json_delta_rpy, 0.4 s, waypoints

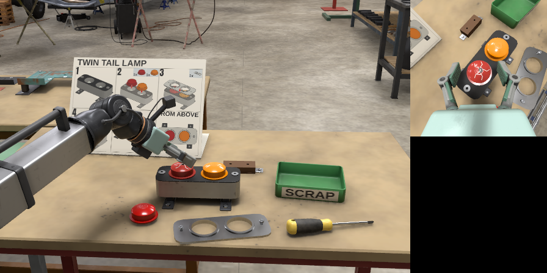R 833 -434 114, 48 -58 -66, -78 -63 0, 76. Camera -182 -587 604, 92 9 -39, 9 -100 -2

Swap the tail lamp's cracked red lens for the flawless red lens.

{"arm": {"position": {"x": -0.4, "y": -0.2, "z": -25.2}, "rotation": {"roll": 0.1, "pitch": 0.1, "yaw": -0.1}}}
